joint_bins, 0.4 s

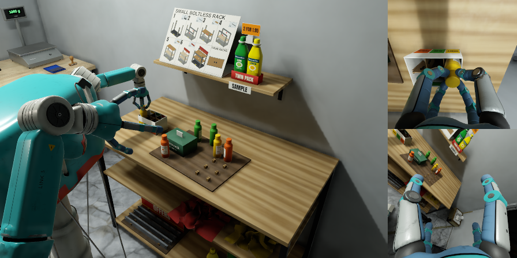R joints 69 40 -18 127 82 -78 110, 372 -32 560, 31 83 -46, 94 -33 4, 126, tips 0 -73 123, 72 0 123, 0 72 123, -72 0 123. L joints -45 50 55 72 67 -88 -37, -29 782 133, 3 1 -100, -92 -38 -3, 19, tips 0 16 122, 16 0 122, 0 -16 122, -17 0 122. Torso joints 562. Base. Camera 675 -564 905, -25 81 -52, 96 28 -1

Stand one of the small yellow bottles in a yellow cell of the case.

128 128 128 128 128 128 128 255 128 128 128 128 128 128 128 128 128 128 128 128 132 126 123 124 125 133 126 8 128 128 128 128 129 128 128 128 128 128 129 129 128 128 128 128
